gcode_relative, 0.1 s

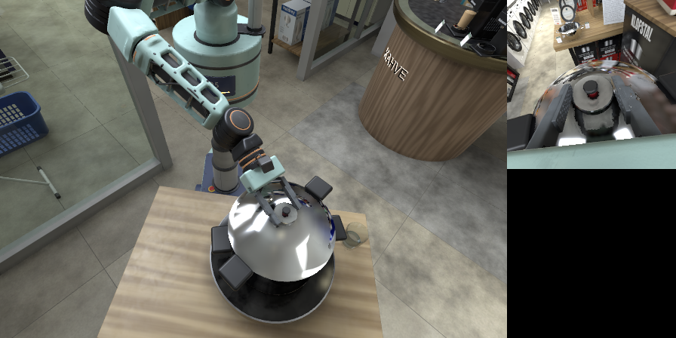R 761 210 292, 73 55 -41, 61 -80 1, 53. Camera 1029 104 815, -60 5 -80, 1 100 5

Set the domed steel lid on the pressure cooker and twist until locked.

G91 G1 X-0.4 Y0.7 Z-2.0 A0.0 B0.0 C0.0 S43.0
